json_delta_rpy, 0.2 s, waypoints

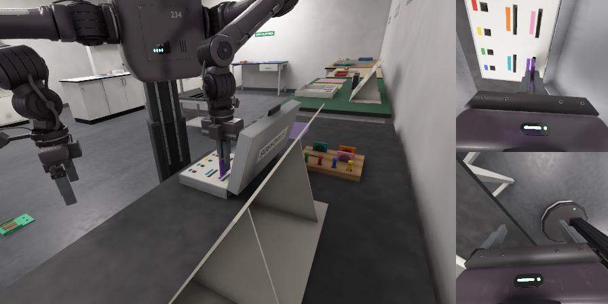R 348 -364 93, 0 0 -100, -100 0 0, 110. L 437 22 96, 0 0 -100, 87 50 0, 6. Base. Camera 959 -244 388, -80 43 -42, 49 87 -5

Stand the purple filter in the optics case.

{"right": {"position": {"x": 0.0, "y": 0.1, "z": 0.1}}, "left": {"position": {"x": 0.4, "y": 0.2, "z": -2.6}, "grip": 0.00}, "base": {"forward": 0.0, "left": -0.2, "turn_left": 0.0}}
